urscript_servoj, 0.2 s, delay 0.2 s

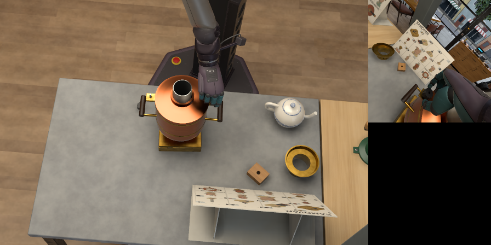R joints 6 55 28 121 9 -26 -42, 448 189 1063, 0 0 -100, 80 60 0, 18, tips 14 24 124, 15 70 125, 6 44 74, -10 40 66, -21 39 60. Torso joints 974. Base. Camera 1236 417 2571, -40 -16 -90, -44 90 3
servoj([0.1061, 0.9554, 0.4891, 2.1145, 0.1548, -0.4513, -0.7271])
rq_move(207)
set_thumb([0.014, 0.024, 0.124])
set_index([0.015, 0.070, 0.125])
set_middle([0.006, 0.044, 0.074])
set_ring([-0.010, 0.040, 0.066])
set_little([-0.021, 0.039, 0.060])
set_torso([0.974])
set_base([0.000, 0.000, 0.0000])

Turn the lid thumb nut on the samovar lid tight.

servoj([0.0999, 0.9570, 0.4863, 2.1134, 0.1637, -0.4559, -0.7228])
rq_move(226)
set_thumb([0.015, 0.029, 0.124])
set_index([0.015, 0.066, 0.125])
set_middle([0.006, 0.043, 0.074])
set_base([0.000, 0.000, 0.0001])
